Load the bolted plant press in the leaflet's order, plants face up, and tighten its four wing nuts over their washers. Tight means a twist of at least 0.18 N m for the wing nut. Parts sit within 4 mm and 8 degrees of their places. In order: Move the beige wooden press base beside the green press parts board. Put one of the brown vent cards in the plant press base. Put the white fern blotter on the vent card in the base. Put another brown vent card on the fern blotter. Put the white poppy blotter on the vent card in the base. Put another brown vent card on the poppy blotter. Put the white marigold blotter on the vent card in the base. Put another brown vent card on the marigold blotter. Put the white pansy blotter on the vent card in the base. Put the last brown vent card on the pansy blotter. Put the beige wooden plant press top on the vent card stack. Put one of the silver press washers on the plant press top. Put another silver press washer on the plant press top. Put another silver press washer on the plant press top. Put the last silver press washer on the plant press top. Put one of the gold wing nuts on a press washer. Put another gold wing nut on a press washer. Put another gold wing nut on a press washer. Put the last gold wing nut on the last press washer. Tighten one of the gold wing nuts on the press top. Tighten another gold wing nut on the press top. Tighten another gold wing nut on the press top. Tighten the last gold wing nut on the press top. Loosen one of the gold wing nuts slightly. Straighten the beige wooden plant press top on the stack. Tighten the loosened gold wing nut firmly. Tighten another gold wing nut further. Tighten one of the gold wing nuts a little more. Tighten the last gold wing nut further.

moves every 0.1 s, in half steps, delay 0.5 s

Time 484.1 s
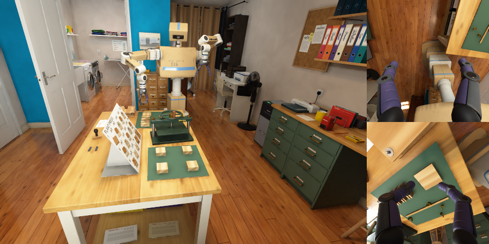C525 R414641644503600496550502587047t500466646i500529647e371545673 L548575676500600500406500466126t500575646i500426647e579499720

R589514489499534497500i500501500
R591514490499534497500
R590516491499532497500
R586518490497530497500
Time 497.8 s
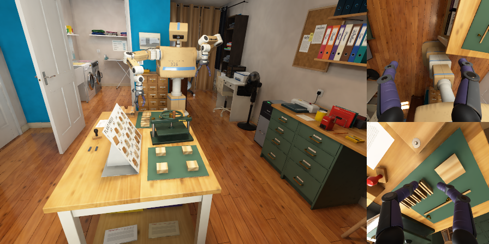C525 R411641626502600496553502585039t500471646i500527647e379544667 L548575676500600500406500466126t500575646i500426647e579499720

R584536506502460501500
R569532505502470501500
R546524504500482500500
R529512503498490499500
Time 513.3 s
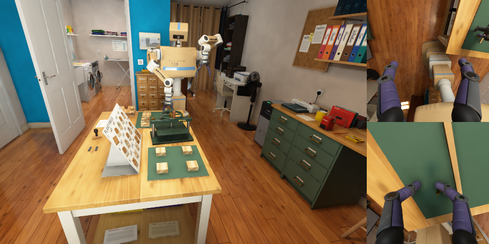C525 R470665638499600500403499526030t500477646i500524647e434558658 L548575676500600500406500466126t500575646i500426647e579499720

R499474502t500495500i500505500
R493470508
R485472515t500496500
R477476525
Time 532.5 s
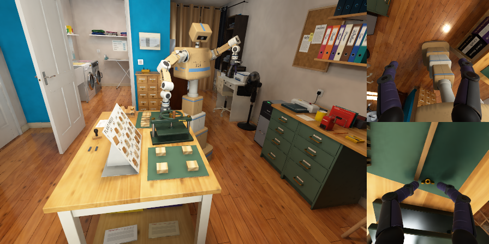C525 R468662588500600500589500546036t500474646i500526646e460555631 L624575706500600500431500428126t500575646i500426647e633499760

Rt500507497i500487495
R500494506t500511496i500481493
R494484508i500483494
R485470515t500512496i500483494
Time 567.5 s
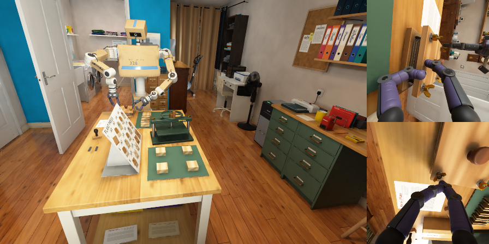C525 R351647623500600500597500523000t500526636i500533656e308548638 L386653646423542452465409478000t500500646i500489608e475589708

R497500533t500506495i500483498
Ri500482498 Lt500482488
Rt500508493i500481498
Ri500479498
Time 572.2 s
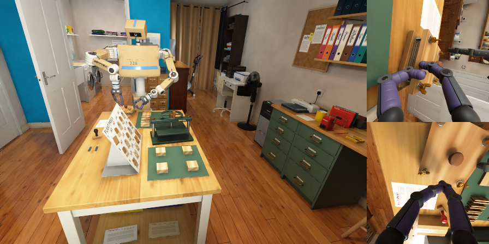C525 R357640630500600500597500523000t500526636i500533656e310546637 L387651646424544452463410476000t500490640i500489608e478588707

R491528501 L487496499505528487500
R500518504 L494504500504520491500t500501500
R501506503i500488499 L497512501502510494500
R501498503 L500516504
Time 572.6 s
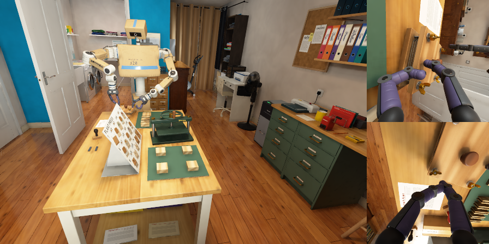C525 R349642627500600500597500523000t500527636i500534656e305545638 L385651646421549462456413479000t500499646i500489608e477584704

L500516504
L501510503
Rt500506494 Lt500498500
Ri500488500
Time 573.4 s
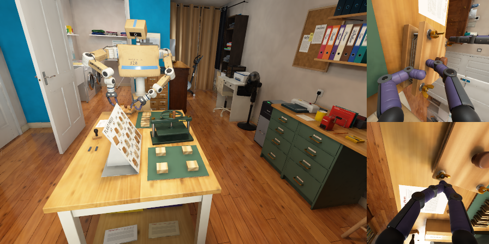C525 R346647627500600500597500523000t500527636i500534656e303548639 L383654646420555477447417485000t500503647i500489608e469579697

Ri500487498 Lt500492497
R496498505t500507494i500488499 Lt500491496
R491498507t500505496
R488498508 Lt500490496
R488496508 Lt500490496
R491496507t500505495 Lt500490495
R493498508 Lt500490495
R492498510
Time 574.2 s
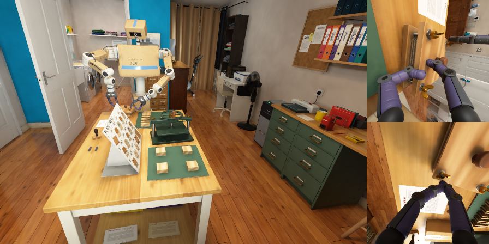C525 R346647627500600500597500523000t500527636i500534656e303548639 L383653646420555476447417485000t500503648i500489608e469579697

R490498513i500487499 Lt500490495
R501498503500500500500i500484499 L501496503500500500500t500489495
Ri500481498 Lt500489494
R507496499t500505496i500485499 Lt500490495
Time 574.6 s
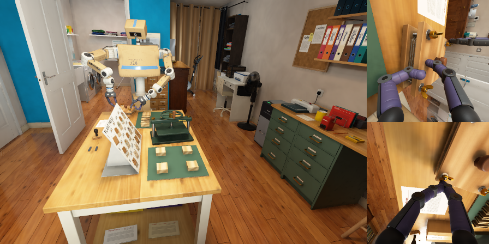C525 R344647628500600500597500522000t500527636i500534656e300548640 L383653646420555476447416485000t500502647i500489608e469579697

Ri500488499
Rt500505495i500489500
Lt500494497
Ri500489500 Lt500495497
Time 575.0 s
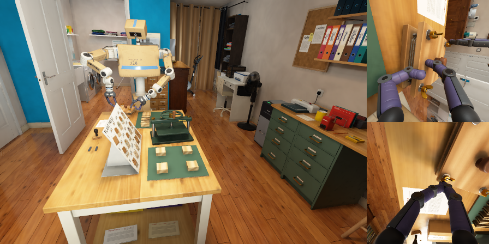C525 R343647628500600500598500522000t500526636i500533656e299548640 L383653646420555477447416485000t500500647i500489608e469579697

Ri500487499
Ri500489499 Lt500496497
Ri500488498
Rt500508494i500490499 Lt500496498
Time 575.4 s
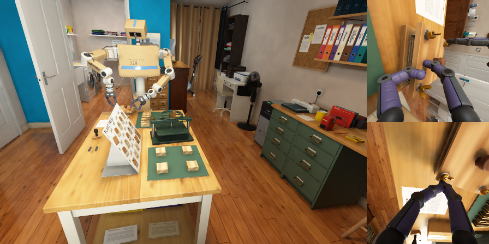C525 R344647628501600500598500522000t500526637i500533656e300548640 L382652645419554477448416485000t500497645i500489608e469579697

Ri500487498 Lt500496498
Rt500509493i500489499
Rt500506495 Lt500497499
Ri500488499
Rt500505496
Lt500497499
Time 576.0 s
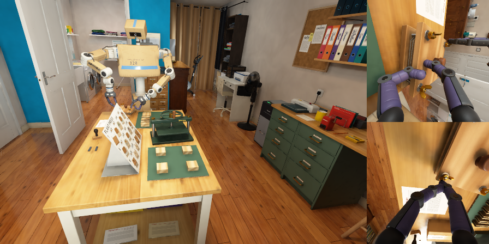C525 R344647628501600500598500522000t500526636i500533656e300548640 L383652645420555477448416485000t500498645i500489608e469579697

hold
Lt500497499
Rt500505495
Ri500488500 Lt500498499
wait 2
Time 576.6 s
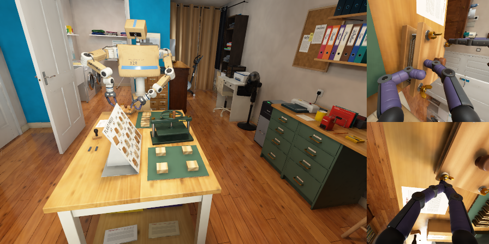C525 R344647628501600500598500522000t500527636i500534656e300548640 L383653645420555477447416485000t500499646i500489608e469579697

Ri500486498
Rt500506495i500488499
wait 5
Ri500488499
hold
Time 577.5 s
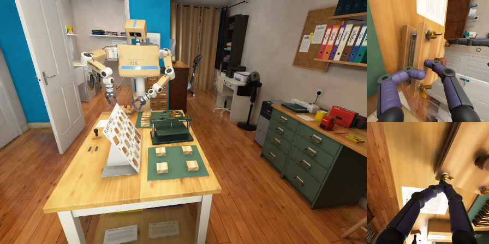C525 R344647628501600500598500522000t500527636i500534656e300548640 L383653646420555477447416485000t500500646i500489608e469579697

hold
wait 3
Lt500498499
hold
Ri500488500
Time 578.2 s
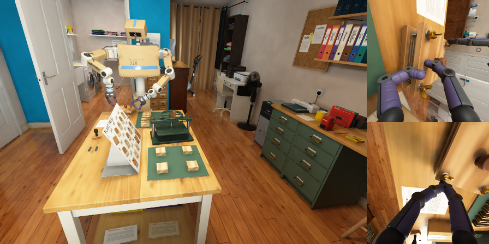C525 R344647628501600500598500522000t500527636i500534656e300548640 L383653646420555477447416485000t500500646i500489608e469579697

Rt500506494
Ri500488500
hold
Rt500506495i500486499
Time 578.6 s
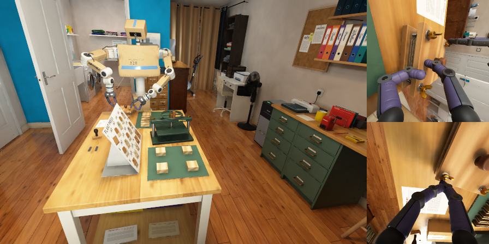C525 R344647628501600500598500522000t500527636i500534656e300548640 L383653646420555477447416485000t500500646i500489608e469579697

Ri500488499
hold
Rt500505495i500487498
Rt500506495i500488499
Ri500488499
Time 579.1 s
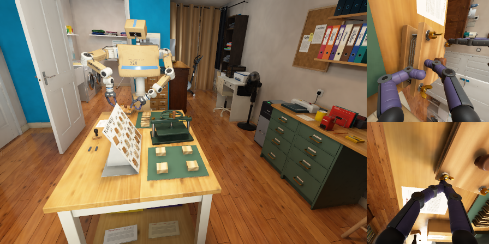C525 R344647628501600500598500522000t500527636i500535656e300548640 L383653646420555477447416485000t500500646i500489608e469579697

hold
hold
Lt500497498
Rt500506494i500488500
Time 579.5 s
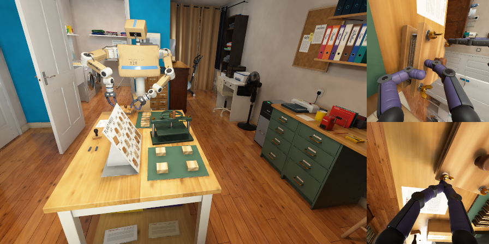C525 R344647628501600500598500522000t500527636i500533656e300548640 L383653646420555477447416485000t500500646i500489608e469579697

R501490503
R500478504500498500500i500488500
R505464515500488500500
R513454536500470500500t500506495i500488499
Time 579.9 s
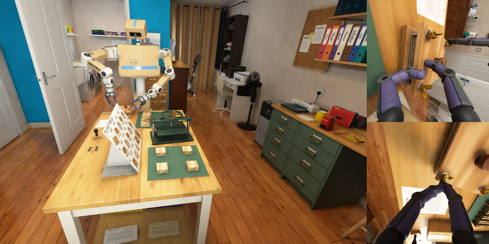C525 R344647628501600500598500522000t500527636i500534656e300548640 L383653646420555477447416485000t500500646i500489608e469579697

R523458559499452502500i500487498 Lt500498499
R529474577501440503500i500488499
R531492582501434503500i500488499 Lt500498500
R531506582502434501500
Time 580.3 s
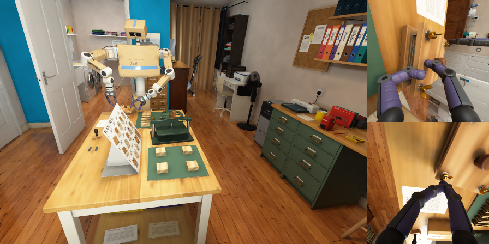C525 R344645628501600500597500522000t500527636i500534656e299547640 L383653645420555477447416485000t500500646i500489608e469579697

R525518566502448501500i500488499e540514493
R515532543502466501500 Lt500497499
R508534518500484500500t500506496
R501528507
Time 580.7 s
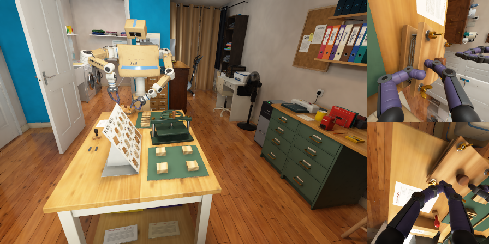C525 R347638638500600499587500550000t500527636i500534656e301544639 L383653646420555477447416485000t500500646i500489608e469579697

R500516504
Rt500505495
hold
hold
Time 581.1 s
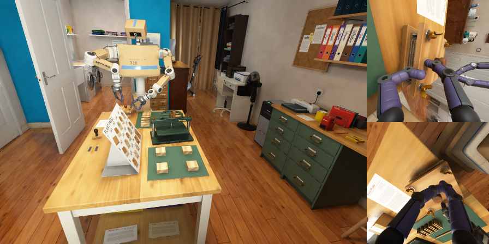C525 R352642651500600500562500578000t500527636i500534656e308547637 L383653646420555477447416485000t500500646i500489608e469579697

Rt500505495 Lt500497498
hold
hold
hold
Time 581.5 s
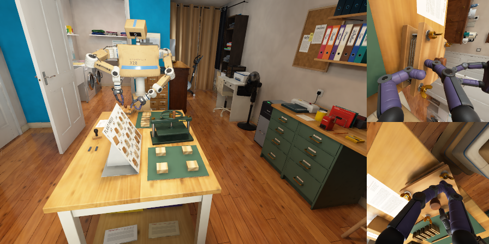C525 R352647651500600500561500580000t500527636i500534656e309550638 L383653646420555477447416485000t500500647i500489608e469579697

hold
R484496502
R469496507
R466498519
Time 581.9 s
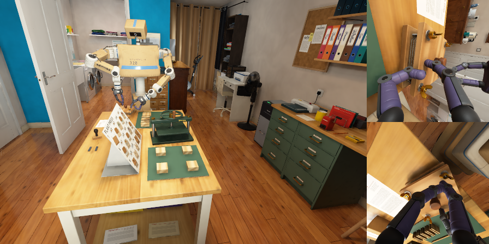C525 R352647651500600500561500580000t500527636i500534656e309550638 L383653646420555477447416485000t500500646i500489608e469579697

R476498531
R490498539t500506496i500486498
R509498541i500485499
R528500531t500506495i500488499
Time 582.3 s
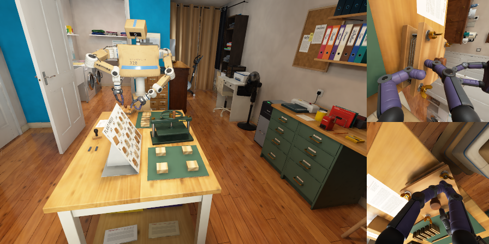C525 R350646651500600500561500579000t500527636i500534656e306550638 L383653646420555477447416485000t500500646i500489608e469579697

R539500516t500506494i500489500 Lt500497499
R540498493i500489500
R531496476 L501500503
R514496467
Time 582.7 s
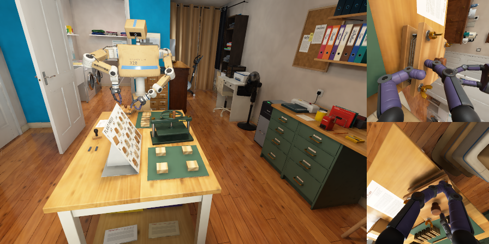C525 R347646655500600499561500579000t500526637i500532656e304551639 L383653646420555477447416485000t500500646i500489608e469579697

R494498467i500484499
R476498475i500480498e473486502
R466498488i500476497e466488503
R465498507i500475497
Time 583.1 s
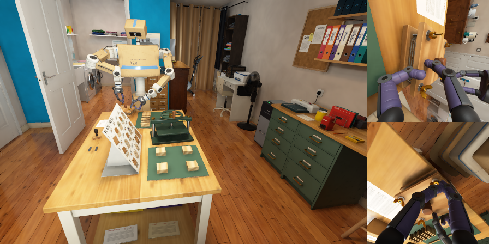C525 R352647658499600500560500580000t500527636i500534656e311552638 L383653646420555477447416485000t500500646i500489608e469579697

R470498525i500478497 Lt500496499
R485498537t500506495i500487499
R502498542i500490499
R522498535t500507494
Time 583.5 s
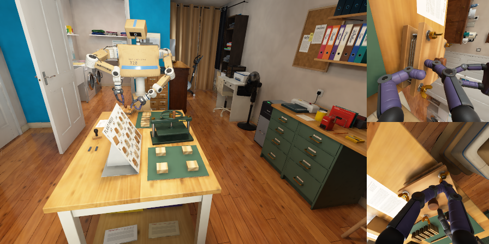C525 R352647652500600500561500580000t500527636i500536656e309550638 L383653646420555477447416485000t500500646i500489608e468579697

R535498521i500490500
R539498499t500507493
R535498482
R519498469 Lt500497498
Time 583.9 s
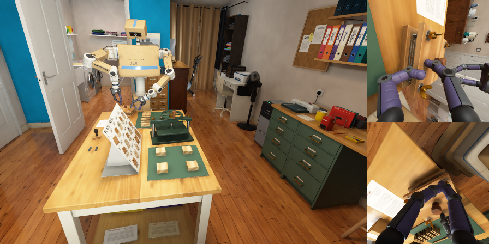C525 R347647655500600499561500579000t500526637i500532656e304550639 L383653646420555477447416485000t500500647i500489608e469579697

R501498466i500484499
R482498471t500506495i500482499
R467498484i500478498
R464498503t500505495i500476497
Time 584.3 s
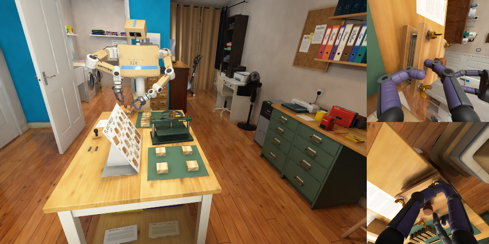C525 R352647659499600500560500580000t500526637i500534656e311552638 L383653646420555477447416485000t500500647i500489608e469579697

R468498521i500474496
R481498535t500507494i500485498
R497498540i500489499
R516498535t500508493i500491500
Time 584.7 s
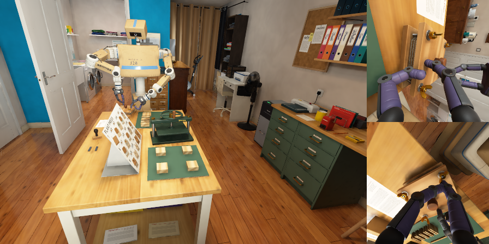C525 R353647652500600500561500580000t500527636i500536657e309551638 L383653646420555477447416485000t500500646i500489608e469579697

R531498526t500508492
R540498508t500506494
R539498490t500507494i500487499
R527498472i500489499e515488495 Lt500496498
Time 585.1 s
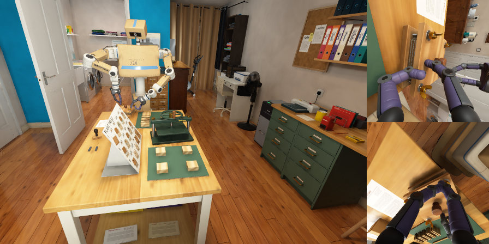C525 R347647655500600499561500579000t500525637i500531656e304551639 L383653645420555477447416485000t500500646i500489608e469579697

R509498463t500508493i500485499
R488498467t500509492i500482498
R472498480t500506494i500478497
R465498496t500507494i500476497
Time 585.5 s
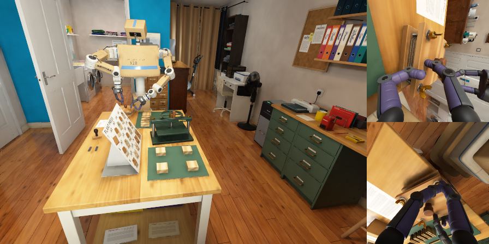C525 R351647659499600500560500580000t500525637i500533657e310552638 L383653646420555477447416485000t500500646i500489608e469579697

R466498514i500475496
R476498531t500507494i500486498
R490498539t500506496i500489499
R513498538t500506495i500490499
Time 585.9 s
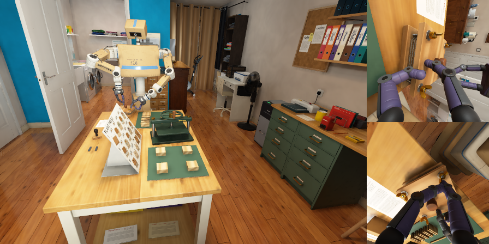C525 R352647652500600500561500580000t500527636i500535656e308550638 L383653646420555477448416485000t500500646i500489608e469579697

R529498529t500507494i500490500
R537498511t500509491
R536498495t500506494
R527498492i500487499
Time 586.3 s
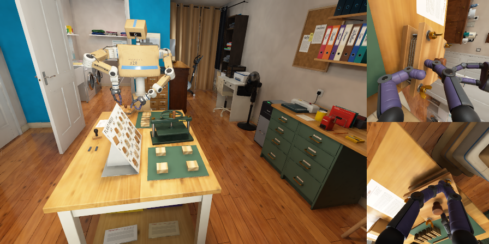C525 R347647654500600500561500579000t500526636i500532656e304550639 L383653645420555477447416485000t500500646i500489608e469579697

R516498493
Rt500506495i500481498
Ri500481498
Ri500476497
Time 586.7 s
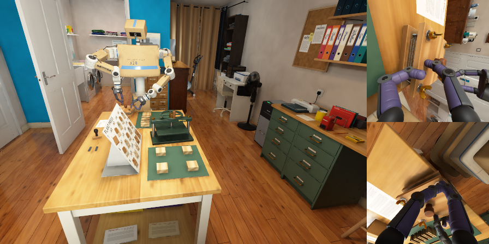C525 R350647659499600500560500580000t500526636i500533656e309552638 L383653646420555477447416485000t500500646i500489608e469579697

Rt500507495i500475496
Rt500505496i500473496
Rt500507494i500479497
Ri500487499
